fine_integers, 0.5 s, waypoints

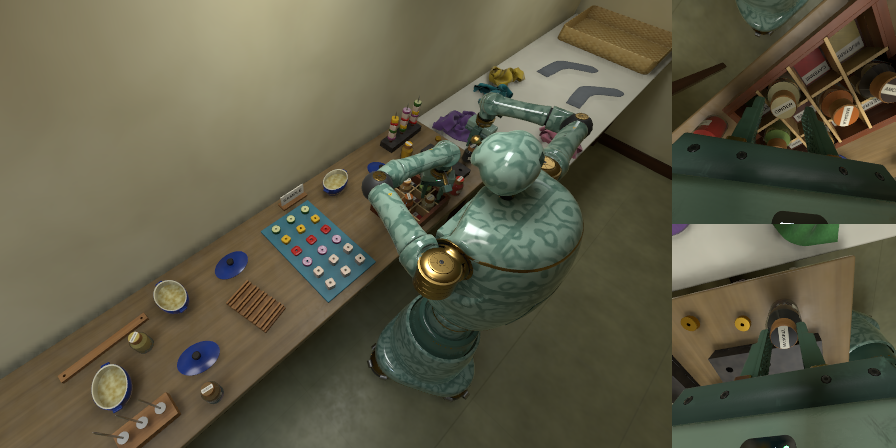R 376 -514 953, 1 -1 -100, -100 -2 -1, 32. L 320 -152 965, 0 0 -100, 76 65 0, 48. Base. Camera -43 697 1958, 41 -41 -82, -68 -73 2
37555,-51422,95345,22416,-22009,147,3192,31971,-15232,96471,-13190,-28493,63,4768,0,0,0

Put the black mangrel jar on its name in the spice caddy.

38038,-52110,105631,22036,-22422,166,15,34864,-7848,102904,-13187,-28488,60,4768,1,-3,0
